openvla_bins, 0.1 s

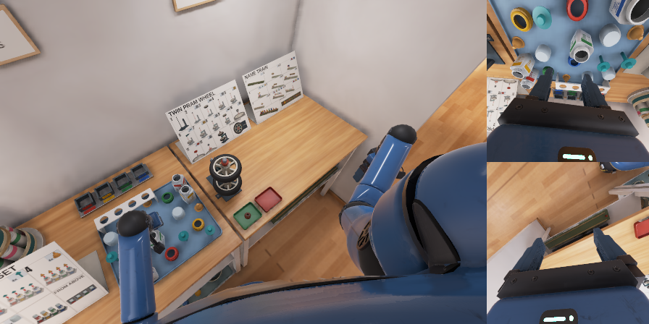R 494 48 867, 0 58 82, -94 27 -19, 94. L -332 233 793, -18 30 94, -85 43 -30, 56. Base. Head -19 55. Camera 1760, 0 -57 -82

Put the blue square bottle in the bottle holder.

128 128 128 128 128 128 255 123 144 123 136 118 126 152 128 128 128 128 128
